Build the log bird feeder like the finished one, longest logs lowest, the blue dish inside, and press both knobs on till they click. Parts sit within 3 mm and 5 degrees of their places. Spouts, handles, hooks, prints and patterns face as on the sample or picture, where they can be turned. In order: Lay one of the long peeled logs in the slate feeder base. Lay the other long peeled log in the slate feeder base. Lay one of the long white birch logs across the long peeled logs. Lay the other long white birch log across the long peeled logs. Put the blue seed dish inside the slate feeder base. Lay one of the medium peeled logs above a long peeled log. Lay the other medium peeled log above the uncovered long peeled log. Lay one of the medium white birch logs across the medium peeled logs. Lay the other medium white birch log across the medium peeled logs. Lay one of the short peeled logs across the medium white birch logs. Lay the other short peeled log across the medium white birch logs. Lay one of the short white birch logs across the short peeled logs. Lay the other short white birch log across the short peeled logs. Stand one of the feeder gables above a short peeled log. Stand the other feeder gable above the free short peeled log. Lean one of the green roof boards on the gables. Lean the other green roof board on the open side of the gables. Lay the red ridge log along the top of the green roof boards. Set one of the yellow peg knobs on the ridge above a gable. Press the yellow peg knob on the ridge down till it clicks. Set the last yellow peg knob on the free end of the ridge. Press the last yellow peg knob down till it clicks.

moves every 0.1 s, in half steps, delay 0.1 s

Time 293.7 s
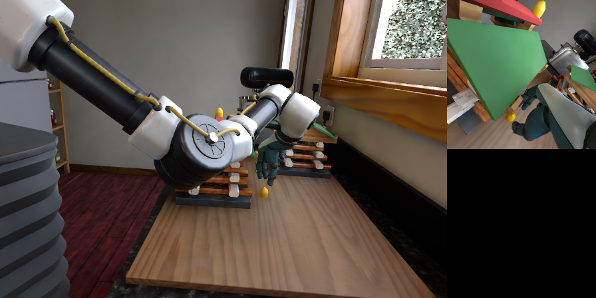C516 R536573438500600499472501596031t515524625i524570625m507570625r490541566l479539560e491533358

hold
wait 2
R496496500500498500500
hold
R496494500
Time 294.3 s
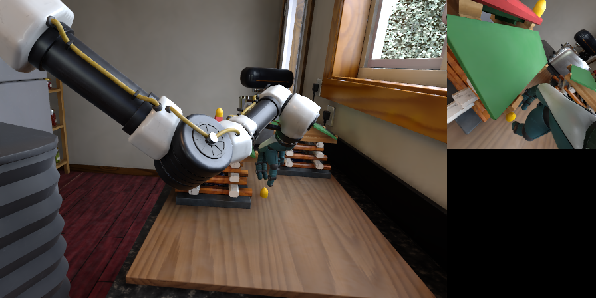C516 R536573439500600499472501596031t515524625i524570625m507570625r490541566l479539560e491533358

hold
hold
hold
R496512502
R496526502
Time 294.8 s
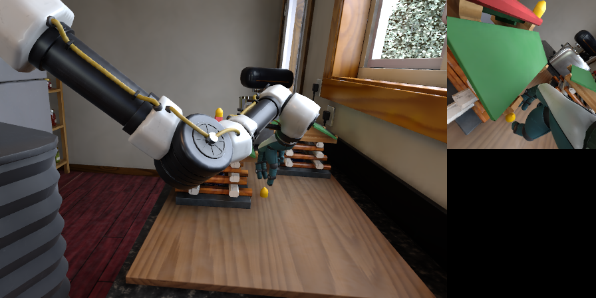C516 R536573439500600499472501596031t515524625i524570625m507570625r490541566l479539560e491533358

R495536503501502502500
R496534502
R497530499
R497524499
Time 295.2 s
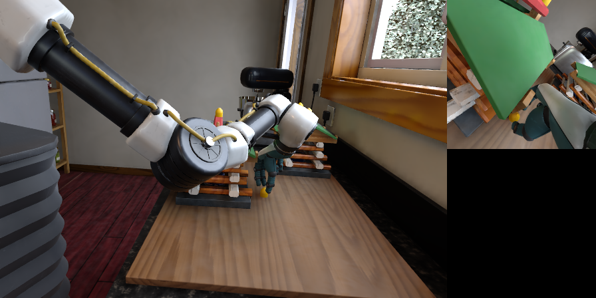C516 R535580439499600500472500596031t515524625i524570625m507570625r490541566l479539560e489535360

R497512499
hold
hold
Rt500506500i500496500m500495500
hold
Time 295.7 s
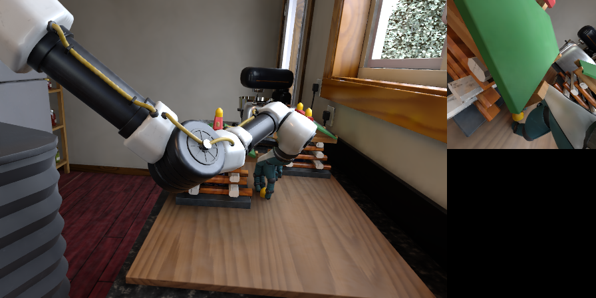C516 R536583439499600500472500596031t515524625i524570625m507570625r490541566l479539560e489536361

Rt500506500i500496500m500495500
R497498499t500506500i500495500m500495500
Rt500505500m500495500
Rt500506499i500495500m500495500
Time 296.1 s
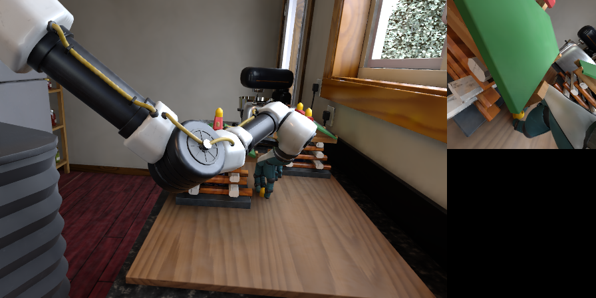C516 R536583439500600500472500596020t515530625i524565625m507564625r490541566l479539560e489536361

Rt500502499i500495500m500497500
Rt500506498i499499499m500498499
Rt501510497i499497499m500497498r500500498l500500498
Rt501515496i499496498m499495497r500500497l501500497
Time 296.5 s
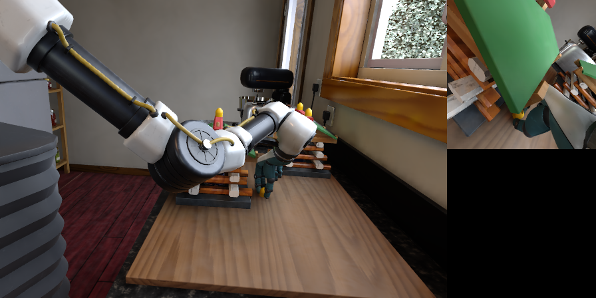C516 R536583439500600500472500596016t515531625i524561626m507561626r490541566l479539560e488536361

R497494499
R497482499t501512497i499494498r500500497l501501497
R497468499m500495498r500500497
R502454495l500500498
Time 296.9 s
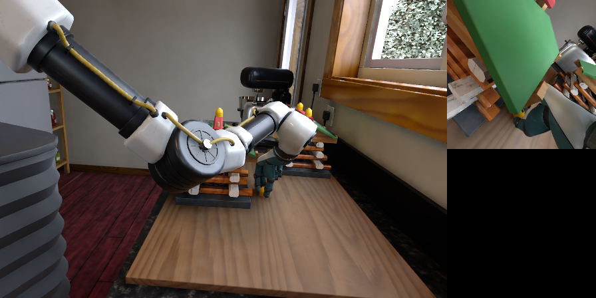C516 R536583439499600500472500596013t515534624i524563625m506561625r490540563l479539557e489536361

R509440491501498497500r500500497l500500498
R512422485502494499500
R510402479500490500500r500501497l500501498
R496388475500484500500
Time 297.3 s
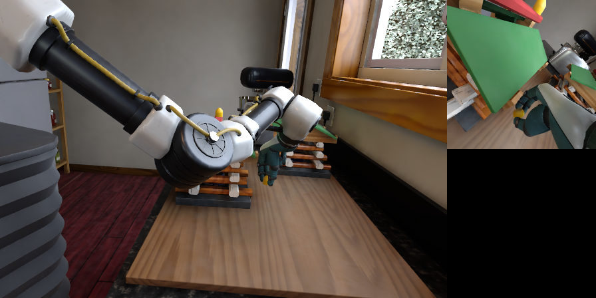C516 R537572438500600500471500596013t515533624i524563625m506561625r490540560l479540554e492532358

R480380474500478500500
R458384474500468500500r500501498l500501498
R441390476498462501500
R421400477498456501500
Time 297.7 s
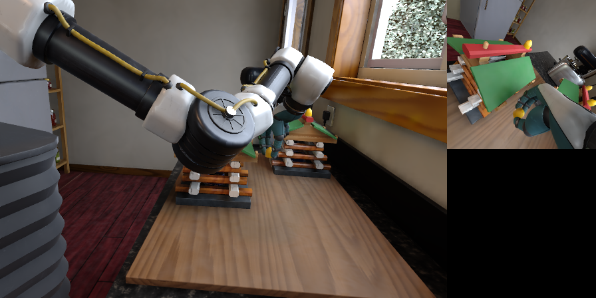C516 R535550433501600500457500590013t515533624i524563625m506561625r490541558l478541552e499522353

R410412481499452503500
R400426484499450503500r500501499
R397438487499450503500
R402454489501454502500
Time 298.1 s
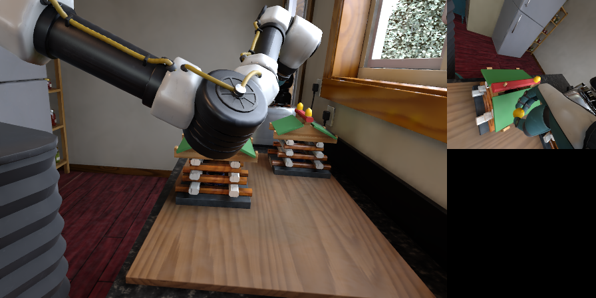C516 R518533429500600500431500573013t515534624i524563625m506561625r490542556l478541551e502516350

R415472492501462502500
R439494495499474503500
R466508499498486501500
R487510500
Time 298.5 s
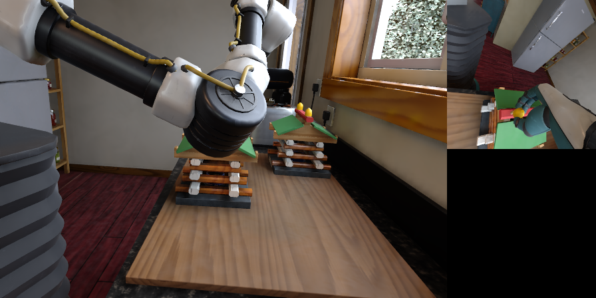C516 R502527427500600500415500552013t515534624i524563625m506561625r490543556l478541551e502517352

hold
R497498499501500502500
hold
hold
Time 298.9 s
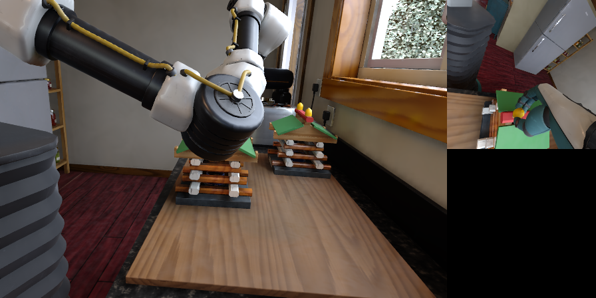C516 R501529427500600500414500550013t515534624i524563625m506561625r490543556l478541551e501518352

hold
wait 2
Rt501510497i498493498
R498498501
hold
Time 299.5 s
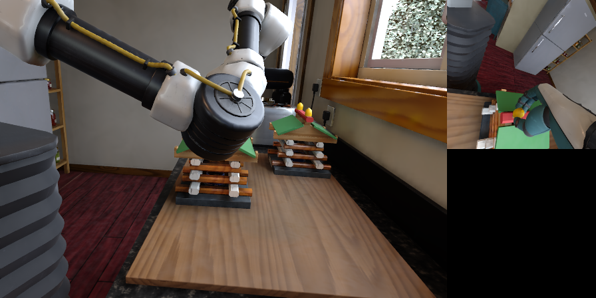C516 R501529427499600500414500550013t515533624i524563625m506561625r490543556l478541551e501518352

hold
hold
R498502501504500498500
R501506502506500499500
R500508500506500499500
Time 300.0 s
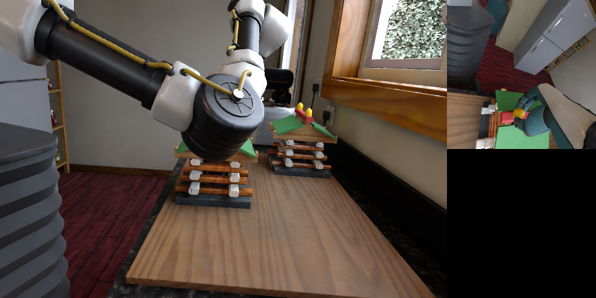C516 R501529427500600501414499550013t515533624i523563625m506561625r490543556l478541551e501518352

R499508498
R497508499
R498508501
R496508502
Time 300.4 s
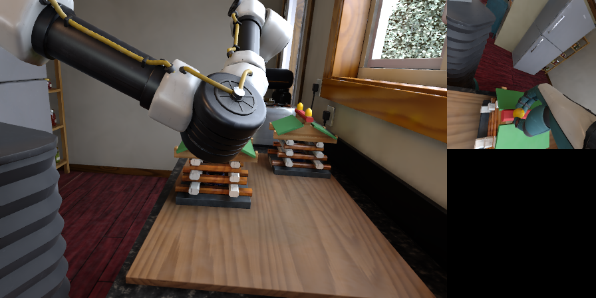C516 R501531427500600503413498550013t515533624i523563625m506561625r490543556l478541551e501517349

R497510499
R497506499
hold
hold
